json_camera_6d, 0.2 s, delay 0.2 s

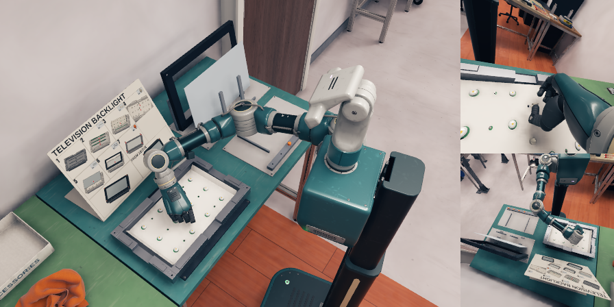R -134 202 1350, 19 62 76, 43 65 -63, 11, tips 18 29 106, 18 66 107, 6 44 74, -10 40 66, -21 39 60. Base. Camera 1205, -1 -65 -76
{"arm": {"position": [-0.134, 0.202, 1.350], "rotation": [0.885, -0.445, 0.138, 0.426, 0.650, -0.629], "gripper": 0.011, "thumb": [0.018, 0.029, 0.106], "index": [0.018, 0.066, 0.107], "middle": [0.006, 0.044, 0.074], "ring": [-0.010, 0.040, 0.066], "little": [-0.021, 0.039, 0.060]}, "base": [0.000, 0.000, 0.000]}

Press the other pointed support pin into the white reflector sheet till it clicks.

{"arm": {"position": [-0.134, 0.204, 1.348], "rotation": [0.783, -0.582, 0.219, 0.588, 0.578, -0.566], "gripper": 0.011, "thumb": [0.018, 0.029, 0.107], "index": [0.018, 0.066, 0.107], "middle": [0.006, 0.044, 0.074], "ring": [-0.010, 0.040, 0.066], "little": [-0.021, 0.039, 0.059]}, "base": [0.000, 0.000, 0.000]}
